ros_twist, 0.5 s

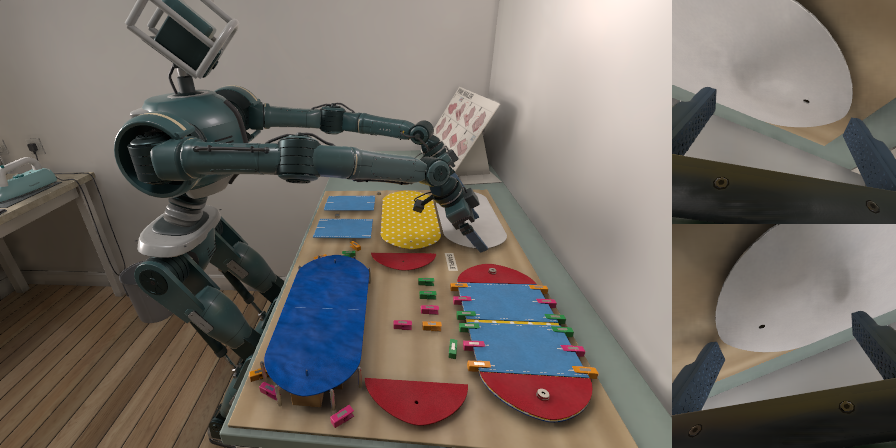R 750 -89 40, 58 17 -80, 0 98 21, 110. L 750 192 41, 57 -17 -80, 0 98 -21, 110. Base. Camera 545 -937 494, -15 88 -45, 99 13 -7

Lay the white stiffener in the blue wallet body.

right_twist: {linear: {x: 0.000, y: 0.008, z: -0.004}, angular: {x: 0.00, y: 0.00, z: 0.00}}
right_gripper: {position: 0.110}
left_twist: {linear: {x: 0.001, y: -0.007, z: -0.004}, angular: {x: 0.00, y: 0.00, z: 0.00}}
left_gripper: {position: 0.110}
cmd_vel: {linear: {x: 0.000, y: 0.000}, angular: {z: 0.000}}
